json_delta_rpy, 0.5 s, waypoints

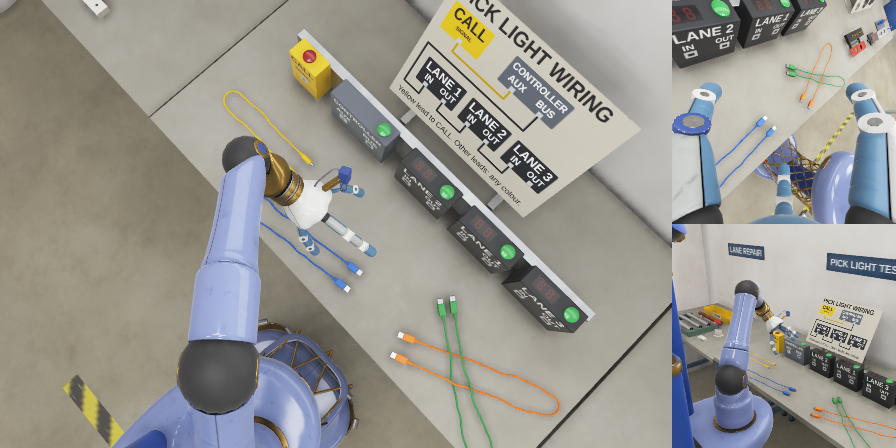R 499 185 250, 23 -67 -71, -86 -48 18, 142, tips 0 -82 147, 71 41 147, -71 41 147. Base. Camera 390 88 1143, 11 13 -98, 72 -69 -1

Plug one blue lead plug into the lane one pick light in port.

{"arm": {"position": {"x": -31.2, "y": 10.6, "z": -11.9}, "rotation": {"roll": -5.8, "pitch": 9.9, "yaw": -2.4}, "thumb": {"thumb_x": 0.0, "thumb_y": 0.2, "thumb_z": 0.1}, "index": {"index_x": -0.1, "index_y": -0.2, "index_z": 0.1}, "middle": {"middle_x": 0.1, "middle_y": -0.2, "middle_z": 0.1}}, "base": {"forward": 0.1, "left": -0.2, "turn_left": -0.1}}
